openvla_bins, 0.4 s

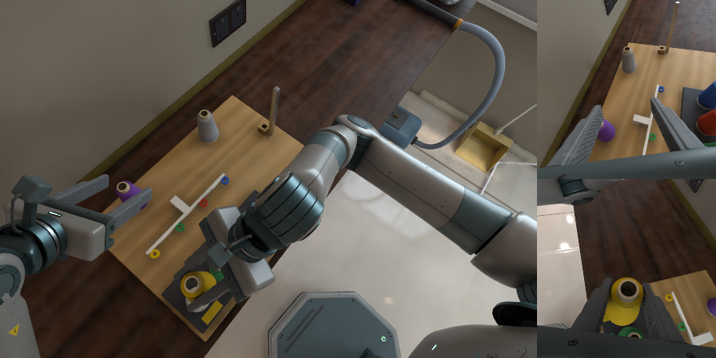R -136 189 512, -62 59 51, -49 -81 33, 45. L -264 18 543, 16 -33 93, 96 28 -6, 74. Base. Camera 791, 6 -40 -91

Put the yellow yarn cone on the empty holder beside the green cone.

114 150 162 127 126 125 70 98 119 121 129 126 123 148 128 128 128
